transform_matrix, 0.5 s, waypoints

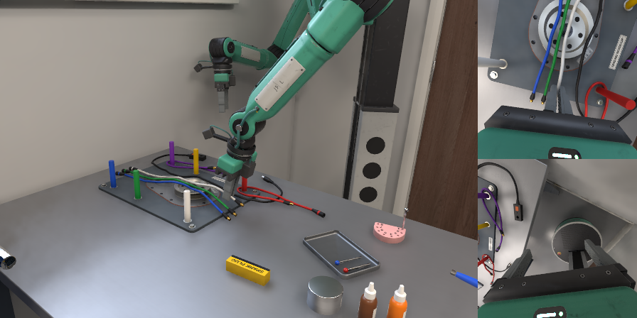R 423 56 149, -6 14 -99, 0 -99 -14, 110. L 354 540 40, 22 -12 -97, -47 -88 0, 5. Camera 262 1478 500, 7 -93 -36, -100 -8 2
right matrix: 0.998 0.004 -0.060 0.423 0.012 -0.990 0.138 0.056 -0.059 -0.138 -0.989 0.149; gripper: 0.110
left matrix: 0.854 -0.473 0.217 0.354 -0.458 -0.881 -0.119 0.540 0.247 0.002 -0.969 0.040; gripper: 0.005

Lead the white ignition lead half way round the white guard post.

right matrix: 0.998 0.004 -0.060 0.423 0.012 -0.990 0.138 0.055 -0.059 -0.139 -0.989 0.149
left matrix: 0.788 -0.604 0.122 0.364 -0.599 -0.797 -0.077 0.532 0.144 -0.012 -0.990 0.243; gripper: 0.000
